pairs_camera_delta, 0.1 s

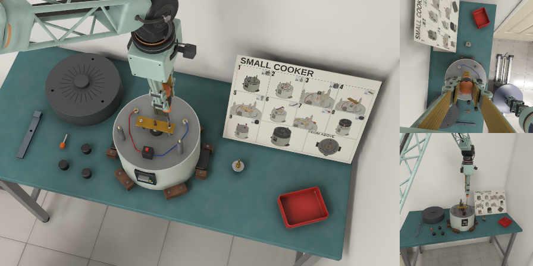R -89 -93 1177, 2 44 90, -28 86 -42, 31. Base. Camera 2141, 0 -44 -90

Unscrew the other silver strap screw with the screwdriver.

position x=+1 y=-1 z=+0 rotation rx=+0.4 ry=+8.8 rz=+18.0 grip=-31 | base forward=+0 left=+0 turn_left=+0.0
